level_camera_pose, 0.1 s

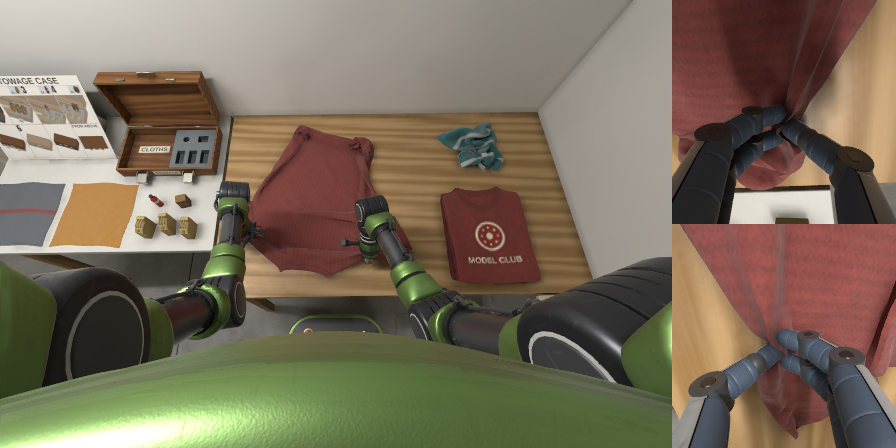R 100 976 299, 0 99 12, -7 -12 99, 0, tips 0 -10 145, 12 2 146, -12 3 146. L -296 978 349, 1 99 12, -28 12 -95, 0, tips 0 6 145, 12 -7 146, -12 -6 146. Base. Head 0 68. Camera 1021, 0 93 37, 100 0 0
R525744325500599512493488599000t500500500i500500500m500500500 L426744337501599512472512405000t500500500i500500500m500500500 B500500500 E500500

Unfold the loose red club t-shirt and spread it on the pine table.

R526736329500597524494476597000t500529483i500478487m500477487 L427737341500597524474523406000t500472482i500522489m500522488
